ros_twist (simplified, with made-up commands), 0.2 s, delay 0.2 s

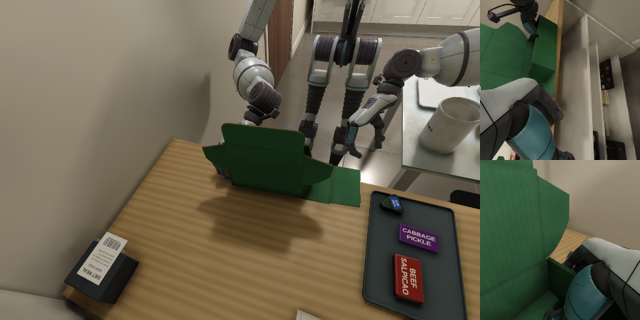R 660 -233 866, 53 21 -82, 55 -82 15, 58, tips 25 20 153, 30 98 155, 6 99 154. L 449 140 867, 41 34 -85, -63 78 1, 60, tips 22 -18 153, 30 -98 155, 6 -98 154. Base. Camera 1033 13 1500, -52 -32 -79, -37 92 -13

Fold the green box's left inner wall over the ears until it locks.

right_twist: {linear: {x: -0.002, y: 0.004, z: 0.003}, angular: {x: 0.00, y: 0.00, z: 0.00}}
right_gripper: {position: 0.062}
right_thumb: {thumb_x: -0.009, thumb_y: -0.007, thumb_z: -0.003}
right_index: {index_x: 0.000, index_y: 0.000, index_z: 0.000}
right_middle: {middle_x: 0.000, middle_y: 0.000, middle_z: 0.000}
left_twist: {linear: {x: 0.036, y: -0.009, z: -0.124}, angular: {x: 0.23, y: -0.32, z: 0.02}}
left_gripper: {position: 0.060}
left_thumb: {thumb_x: 0.000, thumb_y: 0.000, thumb_z: 0.000}
left_index: {index_x: 0.000, index_y: 0.000, index_z: 0.000}
left_middle: {middle_x: 0.000, middle_y: 0.000, middle_z: 0.000}
cmd_vel: {linear: {x: 0.000, y: 0.000}, angular: {z: 0.00}}
